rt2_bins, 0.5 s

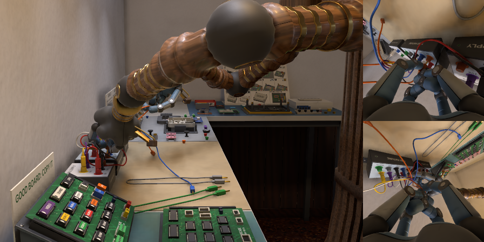R 601 -118 187, 41 70 -59, 0 64 77, 0, tips 0 21 145, 9 -1 173, 0 -24 104, -9 -1 173. L 723 -41 91, 31 -71 -64, -21 60 -77, 0, tips 0 -20 147, 13 -1 176, 0 24 106, -12 -1 174. Base. Camera 581 1174 383, -6 -98 -18, -100 6 0

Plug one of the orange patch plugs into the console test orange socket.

0 128 128 128 128 128 128 255 128 128 128 128 128 128 128 128 128 128 128 128 128 129 119 128 128 128 255 128 128 128 128 128 128 128 128 128 128 128 128 128 128 128
